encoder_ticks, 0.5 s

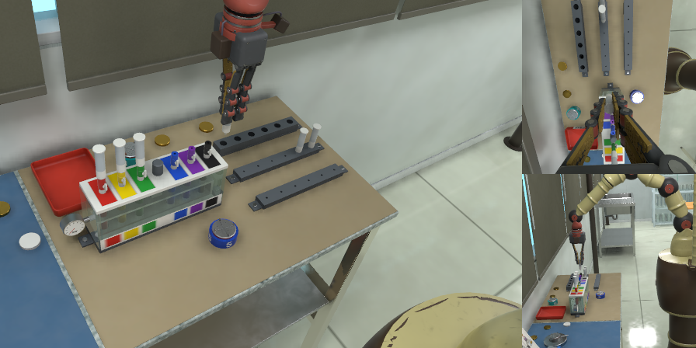R joints -8 24 26 81 -1 48 -90, 659 92 219, 0 -1 -100, -99 -16 0, 13. Torso joints 262. Camera 0 447 782, 59 -41 -69, -43 -89 16
1952,2326,2347,2967,2041,2595,1018,13,262

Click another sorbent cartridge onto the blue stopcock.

1852,2309,2331,2963,2047,2635,1115,8,262
